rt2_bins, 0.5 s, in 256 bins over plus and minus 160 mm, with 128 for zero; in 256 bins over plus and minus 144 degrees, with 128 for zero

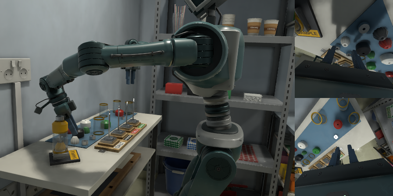R 458 -286 214, -1 1 -100, -43 -90 0, 24. L 512 183 60, -36 -22 -91, 51 -86 0, 51. Base. Camera -21 978 369, 28 -94 -18, -96 -29 5

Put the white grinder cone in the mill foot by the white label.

0 139 68 123 128 128 125 199 128 128 128 128 128 128 138 128 128 128
